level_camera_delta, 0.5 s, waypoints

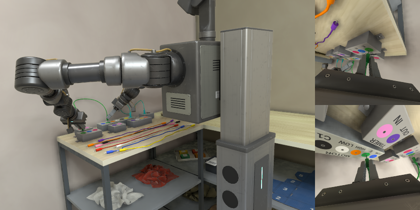R -307 306 1372, -70 71 -4, 6 0 -100, 10. L -405 308 1164, 8 67 74, -99 0 11, 10. Base. Camera 380, -1 18 98, 100 5 0

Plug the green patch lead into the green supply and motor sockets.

R501509500500500500490 L500508501500500500490 B500500500
